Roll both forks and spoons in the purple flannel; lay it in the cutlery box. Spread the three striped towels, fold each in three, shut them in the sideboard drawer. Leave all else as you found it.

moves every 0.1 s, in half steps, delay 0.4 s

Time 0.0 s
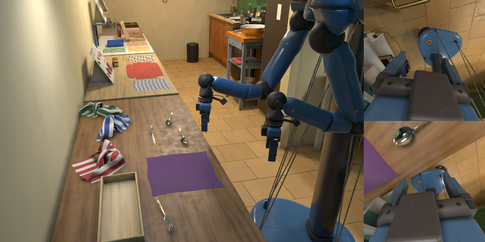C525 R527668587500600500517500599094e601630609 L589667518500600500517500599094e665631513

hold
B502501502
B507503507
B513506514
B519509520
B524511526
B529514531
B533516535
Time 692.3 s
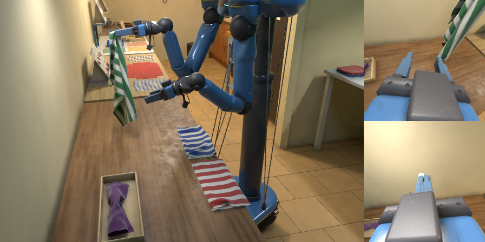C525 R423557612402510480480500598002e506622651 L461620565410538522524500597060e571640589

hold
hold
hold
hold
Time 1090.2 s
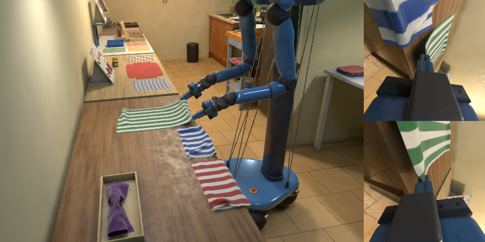C525 R497679707416552483449415490004e615630752 L514678636415551512449414508002e640630640

R504504501
hold
L501500498
hold
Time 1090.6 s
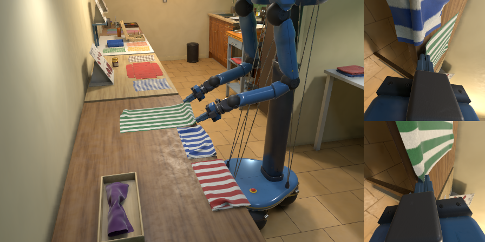C525 R502683708416552483449415490004e618629754 L519682637415551512449414508002e644628640

hold
hold
hold
R500498500
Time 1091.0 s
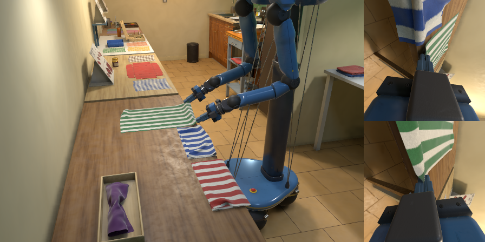C525 R502683708416552484449415490004e618629754 L519683637415551512449414508002e644628640

hold
R502498501
hold
hold
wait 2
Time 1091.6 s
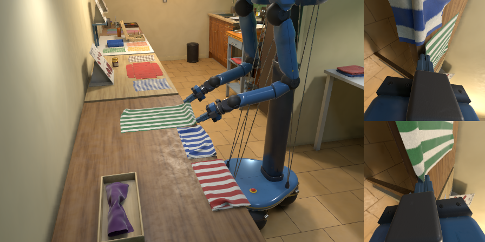C525 R502683708416552484449415490004e618629754 L519683637415551512449414508002e644628640

R500500500500500500521 L500500500498498499524
hold
hold
hold
hold
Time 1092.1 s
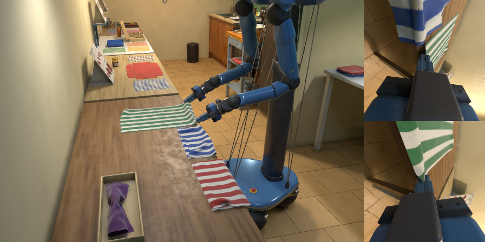C525 R502683708416552484449415490004e618629754 L519683637415551512449414508002e644628640

hold
hold
hold
R500498500 L500498500
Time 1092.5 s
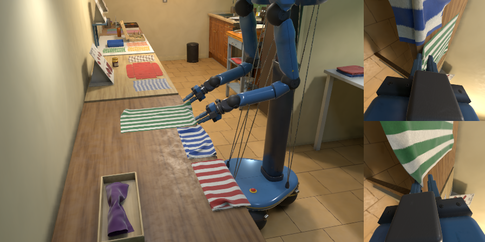C525 R502683708416552484449415490025e618629754 L519683637415552511449414508024e644628640

R502498501
R502498501 L503498500
R504498501 L504498501
R507498500 L507498500
R520496503 L520496500
R537496508 L533496500
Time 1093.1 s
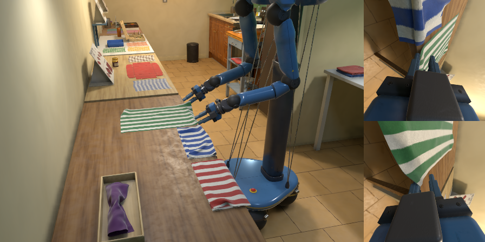C525 R502683708416552484449415490025e619629755 L519683637415552511449415508026e644628640

R544498511 L540498500
R541498508498500499500 L539498502
R529496504493506492500 L527496500494502495500
R513492502487514488500 L512492501486504489500
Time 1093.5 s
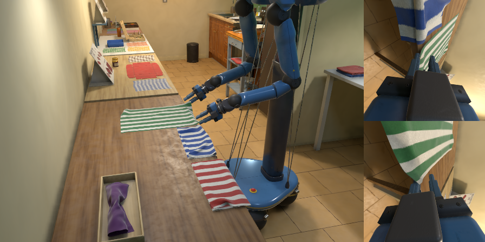C525 R506682709416553484448415490025e622627758 L522682637415552511449415508026e649627641

R506484499482518484500 L503486502480506487500
R504476498479520482500 L502478504476504485500
R505468496477520480500 L502468504475504484500
R505460496477522480500 L501460506475504484500
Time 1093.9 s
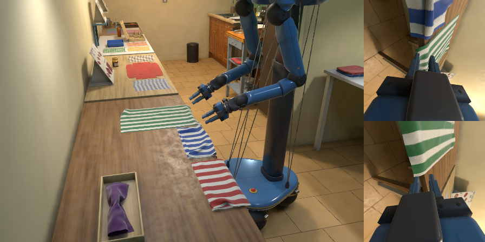C525 R514681710418555484445417495025e625625762 L529681637417554510447416512026e654625641

R505458496478522479500 L502456507475504484500
R505458494478522479500 L500456507475506484500
R502460494479522482500 L500460507476506485500
R502464494479522482500 L500464507476506485500
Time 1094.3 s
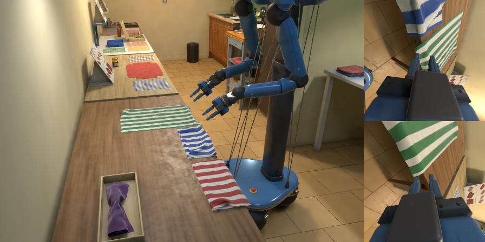C525 R515677710423563487436425515025e625625762 L530677638423564503439425526026e654625637

R502468494482524481500 L500468507480514483500
R499470494484526481500 L497470508484524481500
R496472495487528480500 L493472510486528482500
R492472494487528480500 L488474509486530482500
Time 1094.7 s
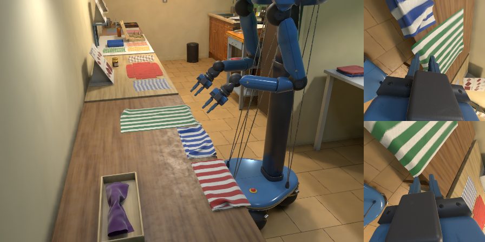C525 R516667709431571488430439538025e623627760 L530667639431572493432439542026e650626631

R487474490486528482500 L485474506487530480500
R486474489486530482500 L484474505487528480500
R484474488487528480500 L481474506486528482500
R481474488487528480500 L478474506486528482500
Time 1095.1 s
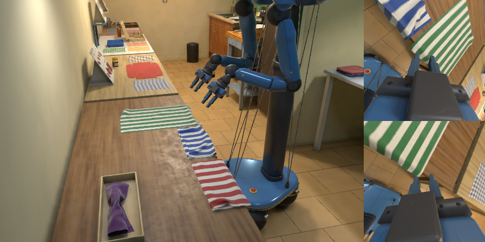C525 R516660707441581491433458561025e614630754 L529659641441580493435457563026e640630633

R478476489486528482500 L476476505487528480500
R480476487486528482500 L475476504487528480500
R480478487488526483500 L476478502488526483500
R481482488491522486500 L479482502489522484500
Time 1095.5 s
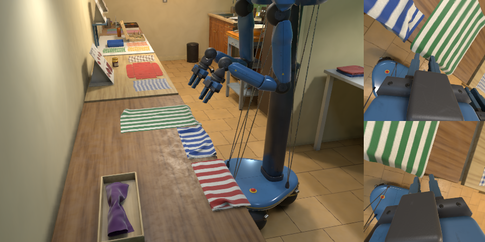C525 R513654705450587494442472577025e606632748 L526654642450587496444472578026e629632635

R486488492493516490500 L484486501493514490500
R492492494495510494500 L490492500495508494500
L497496500497504498500
R500498500
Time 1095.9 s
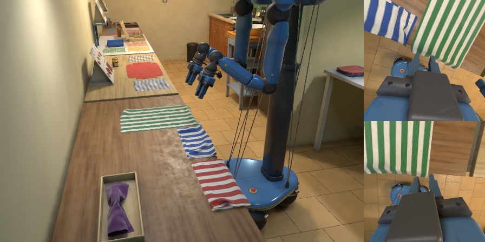C525 R508649702461592494458488590025e593633740 L521649643462592496460487591026e613633637

R500498500500500500500
R500498500
hold
B502500500
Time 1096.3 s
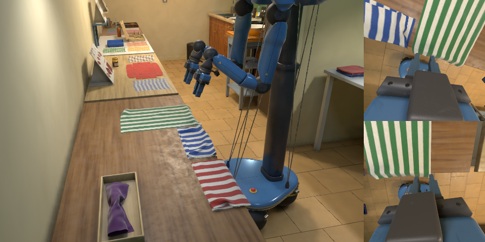C525 R506647701466594494465494594025e587632737 L518647643467594495466493594026e606632638

B508500500
B515500500
B520500500
B525500500
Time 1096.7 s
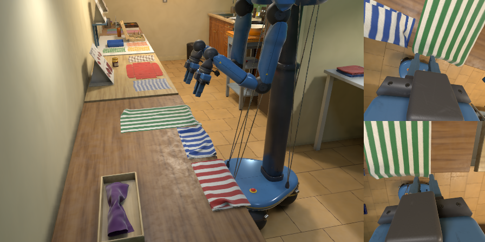C525 R506647701466594494465494594025e587632737 L518647643467594495466493594026e606632638

B530500500
L497500500 B533500500
B535500501
B536500501
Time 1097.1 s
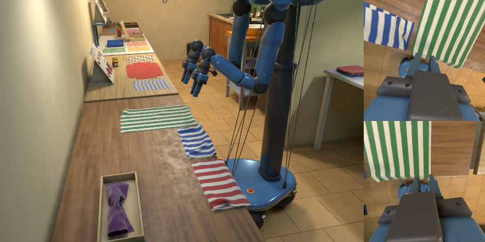C525 R499647700466594494465494594025e578632736 L512647642467594495466493594026e598632636

B537500500
B536500500
B534500500
B531500500
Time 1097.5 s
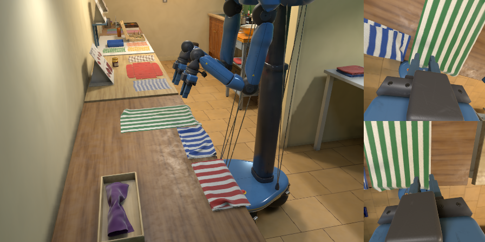C525 R486647697466594494465494593025e567632733 L498647639467594495466493594026e586632634

B527500500
B522500501
B517500501
B511500500
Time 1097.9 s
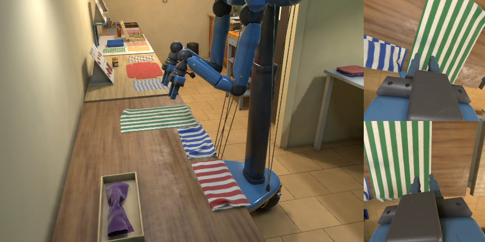C525 R468648693466594494465494593025e548632729 L481647636467594495466493594026e567632630

B505500500
hold
hold
hold
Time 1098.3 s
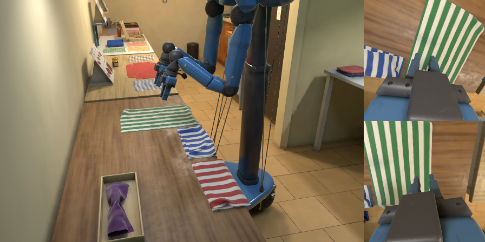C525 R460647691466594493465494593025e541632728 L472647634467594495466493594026e561632628

hold
hold
hold
hold
